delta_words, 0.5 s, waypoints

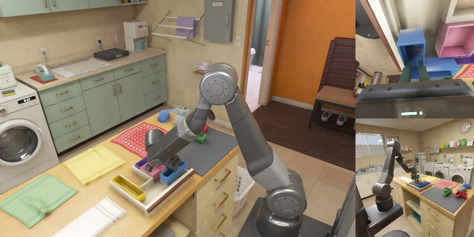R -35 725 872, 30 89 35, -75 0 66, 17. Camera 807, -1 48 88, 100 3 0

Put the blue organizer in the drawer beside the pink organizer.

R down 12 tipaway 0 open 3
